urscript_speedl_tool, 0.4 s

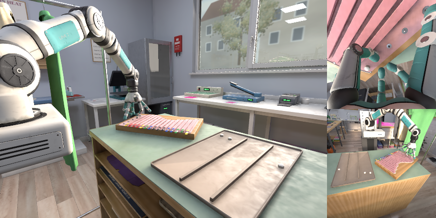R -190 249 994, 0 100 0, -83 1 56, 27, tips 0 -21 132, 113 -37 129, 13 17 132, -13 18 133, -111 -36 131. Base. Camera 299, 0 21 98, 100 2 0

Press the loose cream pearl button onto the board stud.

speedl(in_tool([0.000, -0.001, 0.028, 0.00, 0.00, 0.00]), a=5)
rq_move(211)
set_thumb([0.000, 0.000, 0.000])
set_index([0.000, 0.000, 0.000])
set_middle([0.000, 0.000, 0.000])
set_ring([0.000, 0.000, 0.000])
set_little([-0.001, 0.000, -0.003])
set_base([0.000, 0.000, 0.000])
